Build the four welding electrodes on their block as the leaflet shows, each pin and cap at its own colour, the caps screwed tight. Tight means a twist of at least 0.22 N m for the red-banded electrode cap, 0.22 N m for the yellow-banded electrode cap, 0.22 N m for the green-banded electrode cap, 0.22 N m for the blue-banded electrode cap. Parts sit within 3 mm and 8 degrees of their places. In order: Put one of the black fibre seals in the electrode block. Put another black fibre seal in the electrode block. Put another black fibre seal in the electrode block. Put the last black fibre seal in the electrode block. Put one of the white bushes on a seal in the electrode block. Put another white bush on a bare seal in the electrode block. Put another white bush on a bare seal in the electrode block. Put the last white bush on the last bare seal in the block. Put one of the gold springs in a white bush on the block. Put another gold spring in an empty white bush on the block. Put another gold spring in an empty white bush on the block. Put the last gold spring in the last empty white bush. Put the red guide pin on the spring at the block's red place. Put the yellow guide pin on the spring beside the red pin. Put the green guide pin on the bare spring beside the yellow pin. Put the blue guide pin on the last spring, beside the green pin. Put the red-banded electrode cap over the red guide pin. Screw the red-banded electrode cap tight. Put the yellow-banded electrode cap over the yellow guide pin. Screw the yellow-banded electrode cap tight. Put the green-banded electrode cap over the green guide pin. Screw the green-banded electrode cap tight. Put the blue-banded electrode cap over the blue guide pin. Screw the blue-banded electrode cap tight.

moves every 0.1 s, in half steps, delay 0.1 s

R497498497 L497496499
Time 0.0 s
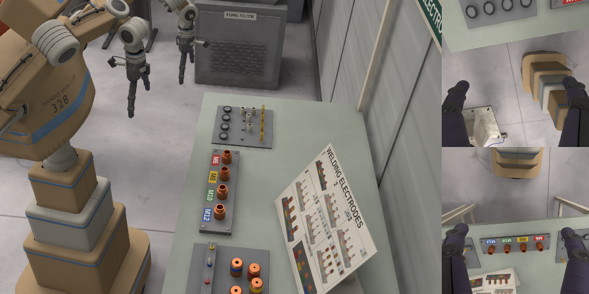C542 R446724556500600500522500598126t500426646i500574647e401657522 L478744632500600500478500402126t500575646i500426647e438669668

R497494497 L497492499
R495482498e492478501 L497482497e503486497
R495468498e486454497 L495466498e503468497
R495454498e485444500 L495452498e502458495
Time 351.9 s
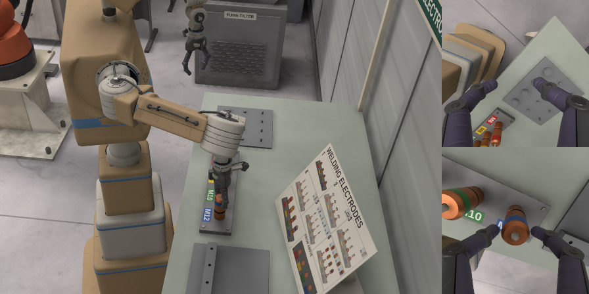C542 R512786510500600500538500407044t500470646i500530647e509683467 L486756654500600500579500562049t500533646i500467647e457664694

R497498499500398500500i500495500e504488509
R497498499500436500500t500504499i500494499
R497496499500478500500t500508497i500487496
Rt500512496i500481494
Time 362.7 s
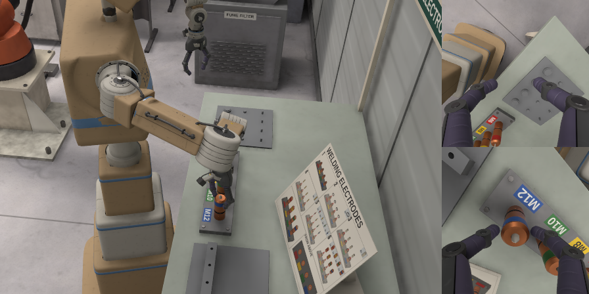C542 R512787510500600500436500577043t500470646i500529647e506691464 L486756654500600500579500562049t500533646i500467647e457664694

R499498498500390500500
R499496498500390500500
R497498499500392500500e506488508
R497498499500392500500
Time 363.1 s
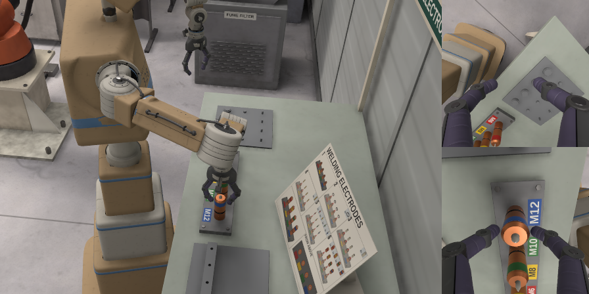C542 R512787510500600500400500507043t500470646i500529647e507689465 L486756654500600500579500562049t500533646i500467647e458664694

R498496501502392499500
R497496499502390499500
R497498499500394500500e505488507
R497498499499394498500
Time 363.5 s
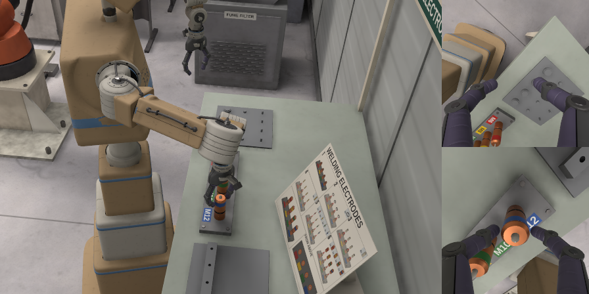C542 R512787510500600500426500432043t500470646i500529647e508686465 L486756654500600500579500562049t500533646i500467647e457664694

R498498501499390498500
R498498501500394500500
R497498499500392500500e505486511
R497496499500390500500e501498502
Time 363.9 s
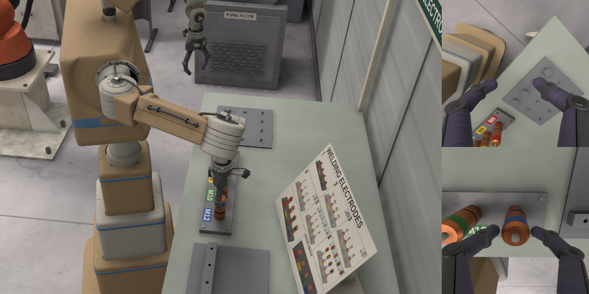C542 R512787510500600500498500400043t500470646i500529647e508684467 L486756654500600500579500562049t500533646i500467647e457664694

R497496499500390500500t500504500i500495500
R497498497500394500500
R500498500500402500500t500504500i500495500
R498498501500436500500i500496499
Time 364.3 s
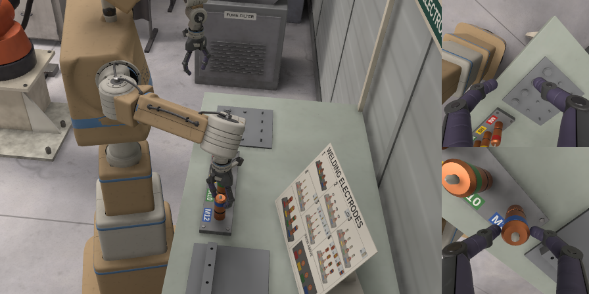C542 R512787510500600500571500429037t500473646i500527647e509684467 L486756654500600500579500562049t500533646i500467647e457664694

R498498501500476500500t500509498i500485496
R497498499t500517495i500475491
Rt500518493i500473489
R497496499500508500500t500516495i500476491
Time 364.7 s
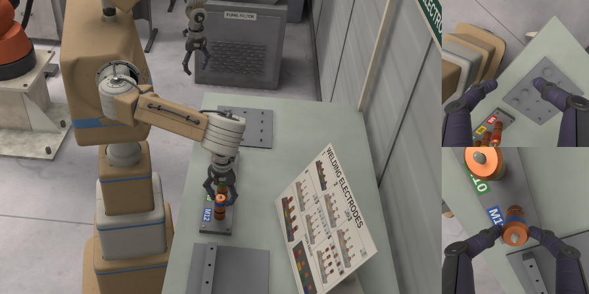C542 R512787510500600500588500453032t500475646i500524646e509683468 L486756654500600500579500562049t500533646i500467647e457664694

R497496499500546500500t500513496i500480493
R497496499500586500500t500512497i500482494
R497496499500604500500t500511497i500483495
R497498499500606500500t500510497i500484495e500504500
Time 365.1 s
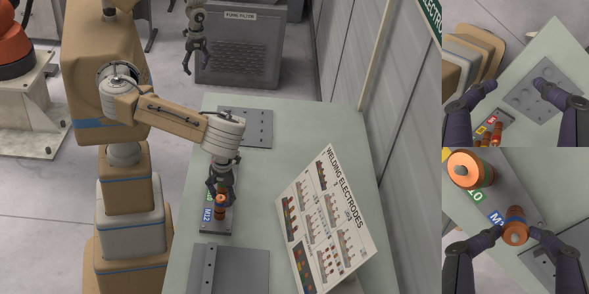C542 R512787510500600500574500433032t500476646i500524646e508684467 L486756654500600500579500562049t500533646i500467647e457664694

R497498499500610500500t500509497i500486496
R497496499499606498500i500487496
R497498499499608498500t500508498i500488497
R497498499500610500500
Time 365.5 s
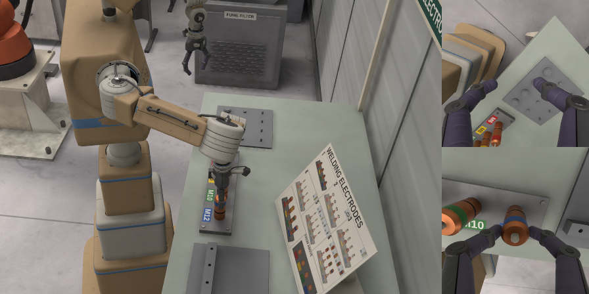C542 R512787510500600500494500400032t500475646i500524646e508686466 L486756654500600500579500562049t500533646i500467647e457664694

R497498499500610500500
R497498499500608500500
R498498501500606500500t500508498i500489497e499506498
R497498499500608500500t500507498i500490497
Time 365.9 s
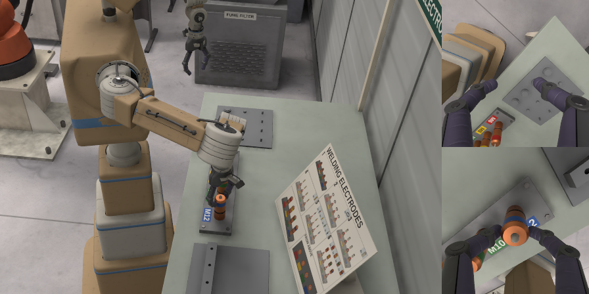C542 R512787510500600500430500429032t500475646i500524646e507689464 L486756654500600500579500562049t500533646i500467647e457664694

R497498499500610500500
R497498499500608500500i500491497
R497498499500606500500e499508503
R497498499500606500500
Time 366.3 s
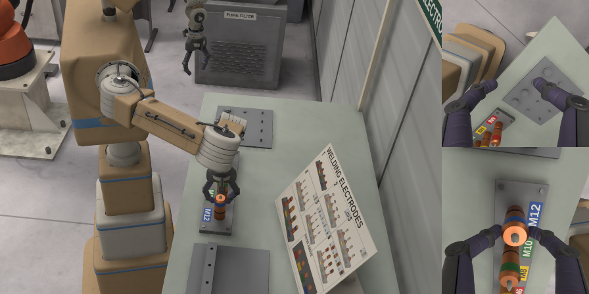C542 R512787510500600500401500513033t500475646i500524647e506691464 L486756654500600500579500562049t500533646i500467647e457664694

R498498501500608500500i500490497
R497498499500610500500t500508498i500488497
R497496499500608500500t500509498i500487497e501502502
R497498499500606500500
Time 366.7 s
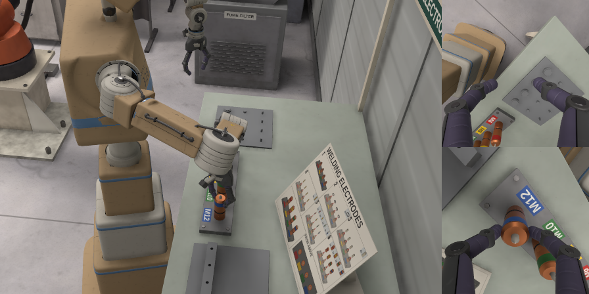C542 R512787510500600500441500581033t500475646i500524646e505693463 L486756654500600500579500562049t500533646i500467647e458664694

R497498499500606500500
R497498499500608500500t500507498i500489497
R497498499500610500500t500506498i500491497e502500504
R497498499500608500500t500504499i500492498e504492505
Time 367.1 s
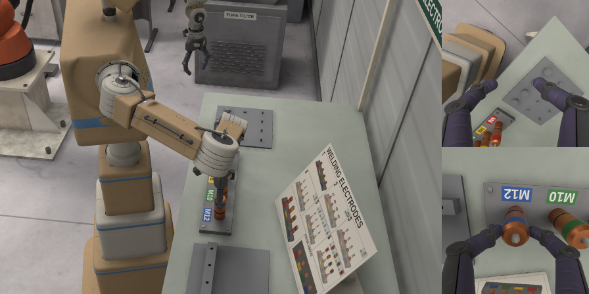C542 R512787510500600500517500598032t500476646i500524647e505694463 L486756654500600500579500562049t500533646i500467647e457664694

R497498499500608500500i500493498
R497498499500608500500i500492498
R497498499500608500500i500491498e499508503
R497498499500594500500i500493498
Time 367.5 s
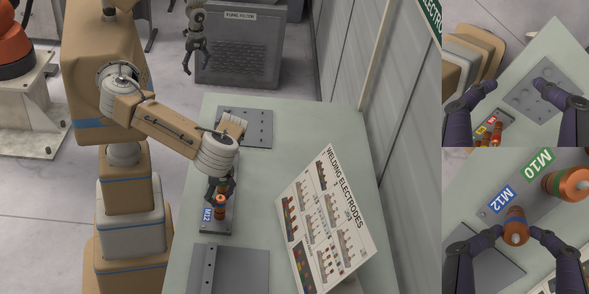C542 R512787510500600500583500556033t500475646i500525647e505695463 L486756654500600500579500562049t500533646i500467647e457664694

R497498499500518500500t500501500i500498500
R497498499500438500500t500499500i500501500
R497498499500398500500t500497500i500503500e506486504
R497498499500392500500t500495500i500505500
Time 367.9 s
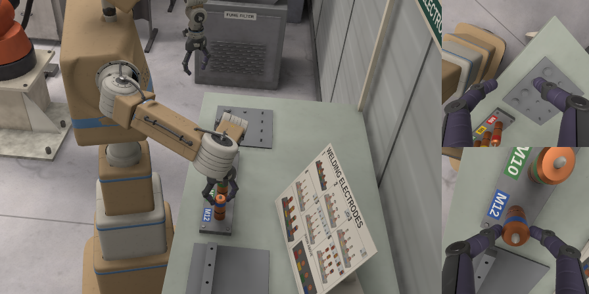C542 R512787510499600500595501532034t500475646i500525647e505695463 L486756654500600500579500562049t500533646i500467647e457664694

R498496501500392500500
R498496501500394500500i500502500
R498498501500392500500
R498498501500394500500e506486504
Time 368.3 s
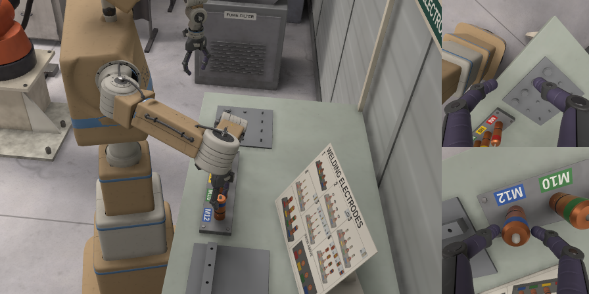C542 R512787510500600500532500595043t500470646i500530647e506693463 L486756654500600500579500562049t500533646i500467647e457664694

R497498499500392500500
R497496499500392500500
R497496499500394500500
R497498499500394500500
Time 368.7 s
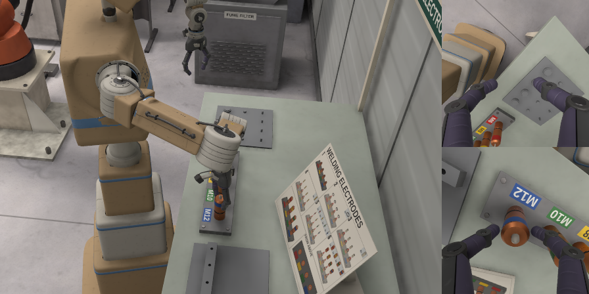C542 R512787510500600500462500593044t500470646i500530647e506691464 L486756654500600500579500562049t500533646i500467647e457664694

R497498499500390500500e505488507
R500498500500392500500
R500498500500394500500
R497498499500394500500
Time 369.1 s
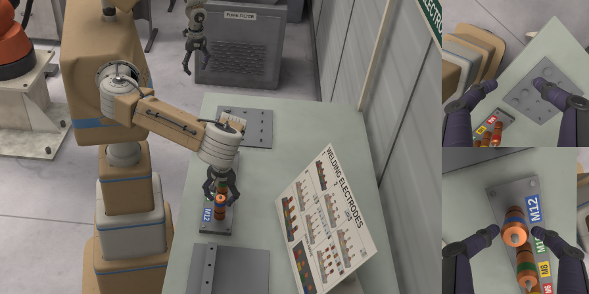C542 R512787510500600500404500527044t500470646i500530647e507689465 L486756654500600500579500562049t500533646i500467647e457664694

R497496499500394500500e505488507
R497496499500392500500
R498498501500390500500
R497498499500390500500
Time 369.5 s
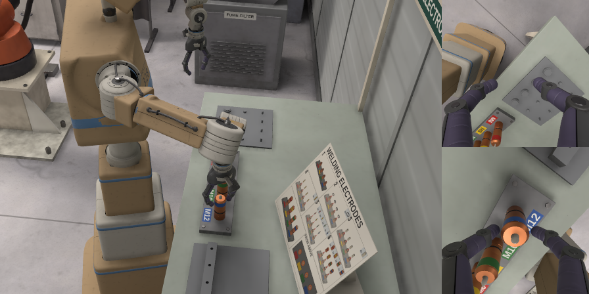C542 R512787510500600500414500450044t500470646i500530647e508687466 L486756654500600500579500562049t500533646i500467647e457664694

R497498499502390499500e503488507
R497498499502392499500
R497496499500394500500
R498496501500394500500e502498504
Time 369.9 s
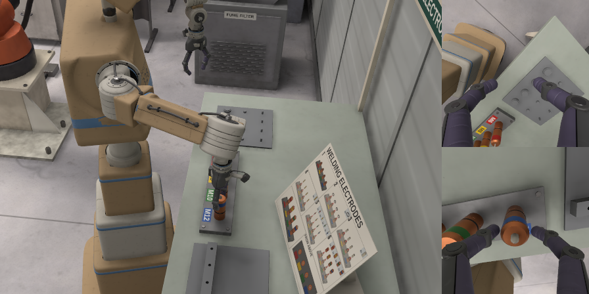C542 R512787510500600500479500402044t500470646i500530647e508684467 L486756654500600500579500562049t500533646i500467647e457664694

R498498501500394500500
R499498498500392500500t500505500i500494500
R499498498500394500500
R497496499500398500500t500505500
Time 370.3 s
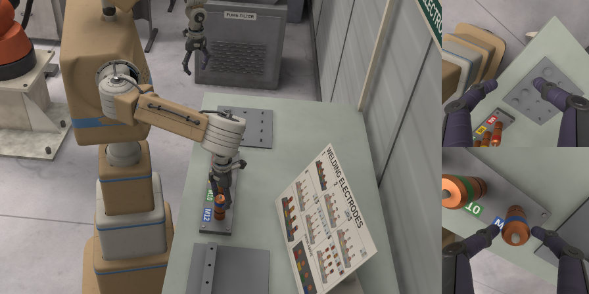C542 R512787510500600500555500417042t500470646i500529647e509683468 L486756654500600500579500562049t500533646i500467647e458664694

R497498499500438500500t500507498i500490497
R497498499502476499500t500512496i500483494
Rt500512496i500482494
Rt500510497i500486496
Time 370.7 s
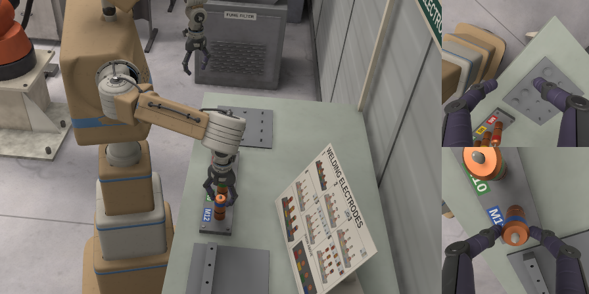C542 R512787510500600500588500452034t500475646i500525647e509682468 L486756654500600500579500562049t500533646i500467647e458664694

R498496501500508500500t500507498i500489497
R498496501500544500500t500509497i500486496
R498496501500582500500
R497498499500600500500t500510497i500485495
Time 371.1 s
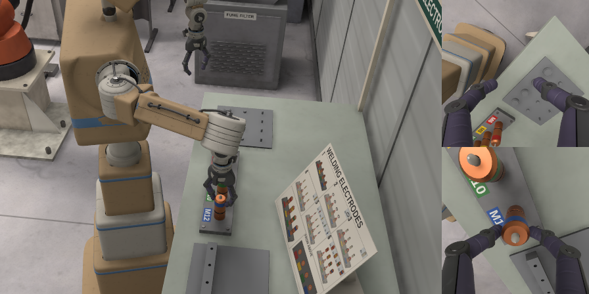C542 R512787510500600500585500447033t500475646i500525646e509683468 L486756654500600500579500562049t500533646i500467647e458664694

R497498499500602500500t500512496i500482494
R497496499500604500500t500514496i500479493
R497496499500604500500t500517494i500476491
R497498499500606500500t500519494i500473490e500504500
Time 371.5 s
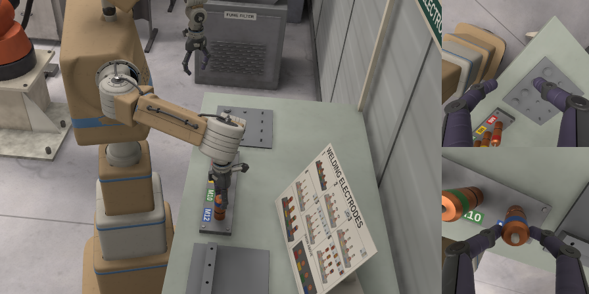C542 R512787510500600501518501402032t500475646i500524646e508686466 L486756654500600500579500562049t500533646i500467647e458664694

R497498499500604500500t500520492i500471488
R497496499498604501500
R497496499498602501500t500520493i500473489
R497498499500602500500t500519493
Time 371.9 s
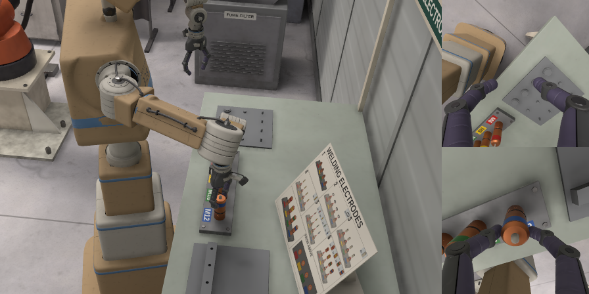C542 R512787510500600500443500418031t500476646i500523646e507687465 L486756654500600500579500562049t500533646i500467647e457664694

R497496499500604500500i500474490
R497496499500604500500
R497496499500602500500t500518494e500502500
R497496499500602500500
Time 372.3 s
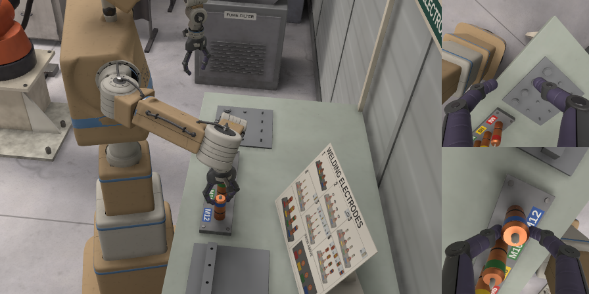C542 R512787510500600500402500481031t500476646i500523646e506690464 L486756654500600500579500562049t500533646i500467647e457664694

R497496499500604500500i500475490
R497496499500602500500
R497498499498600501500
R497498499500586500500
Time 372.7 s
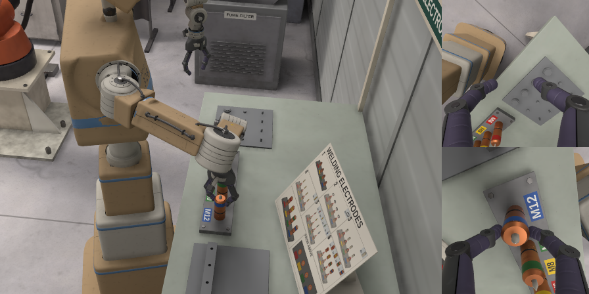C542 R512787510500600500411500546031t500476646i500523646e506692463 L486756654500600500579500562049t500533646i500467647e457664694

R497496499500566500500
R497496499500556500500e502500504
R497496499500554500500
R497496499500554500500t500517494i500476491
